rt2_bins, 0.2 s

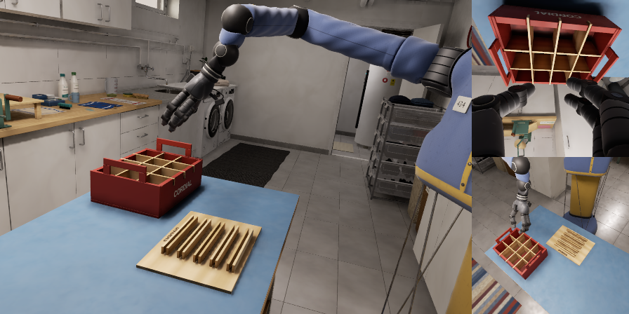R 912 -291 1108, 52 -13 -84, 35 93 7, 50, tips 0 -37 177, 15 36 178, -15 35 178. Camera 847 785 1330, -12 -95 -29, -99 10 10

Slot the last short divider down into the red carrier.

0 127 129 129 128 128 128 172 128 128 128 128 128 128 128 128 128
